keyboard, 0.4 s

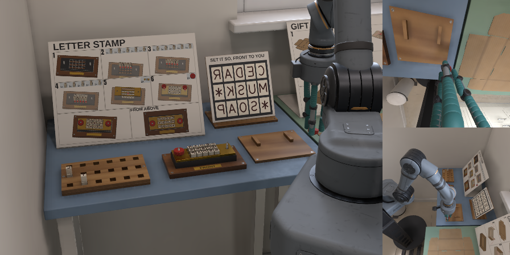R 311 579 1225, 0 100 2, 43 -1 90, 27. Base. Camera 658, -1 43 91, 100 2 0

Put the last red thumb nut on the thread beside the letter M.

> a61 r12 s9 q35 x6
